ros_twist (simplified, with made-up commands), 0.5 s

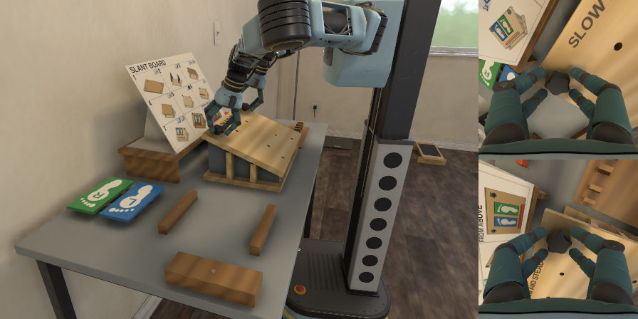R 396 -123 183, 34 -6 -94, -93 -19 -32, 33, tips 19 -24 131, 19 25 131, -19 25 131, -19 -24 131. L 447 163 182, 34 -6 -94, -86 -42 -28, 33, tips 18 24 131, 19 -25 131, -19 -25 131, -19 25 131. Base. Camera 249 1072 499, 13 -90 -42, -99 -15 0

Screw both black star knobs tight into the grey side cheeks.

right_twist: {linear: {x: 0.000, y: 0.000, z: 0.001}, angular: {x: -0.73, y: 0.13, z: 2.02}}
right_gripper: {position: 0.034}
right_thumb: {thumb_x: 0.000, thumb_y: 0.000, thumb_z: 0.000}
right_index: {index_x: 0.000, index_y: 0.000, index_z: 0.000}
right_middle: {middle_x: 0.000, middle_y: 0.000, middle_z: 0.000}
right_ring: {ring_x: 0.000, ring_y: 0.000, ring_z: 0.000}
left_twist: {linear: {x: -0.001, y: -0.001, z: 0.000}, angular: {x: -0.75, y: 0.13, z: 2.09}}
left_gripper: {position: 0.032}
left_thumb: {thumb_x: 0.000, thumb_y: 0.000, thumb_z: 0.000}
left_index: {index_x: 0.000, index_y: 0.000, index_z: 0.000}
left_middle: {middle_x: 0.000, middle_y: 0.000, middle_z: 0.000}
left_ring: {ring_x: 0.000, ring_y: 0.000, ring_z: 0.000}
cmd_vel: {linear: {x: 0.000, y: 0.000}, angular: {z: 0.000}}
